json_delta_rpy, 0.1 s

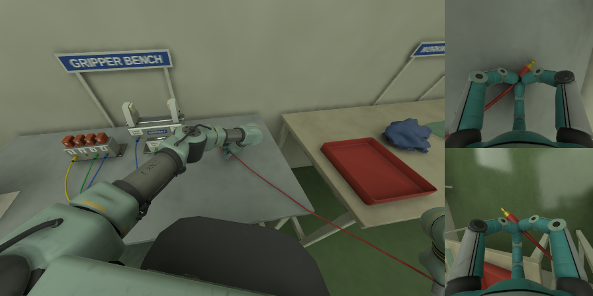R 188 -550 97, -26 -51 -82, 38 73 -57, 2, tips 0 -8 130, 9 2 134, -9 2 135. L 645 74 14, 31 48 -82, 44 69 57, 7, tips 0 14 131, 9 -4 133, -9 -4 133. Base. Camera 105 9 610, 68 11 -73, 15 -99 0

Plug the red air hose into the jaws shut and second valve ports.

{"right": {"grip": 0.00}, "left": {"position": {"x": -0.3, "y": 0.2, "z": 3.6}, "grip": 0.00}}
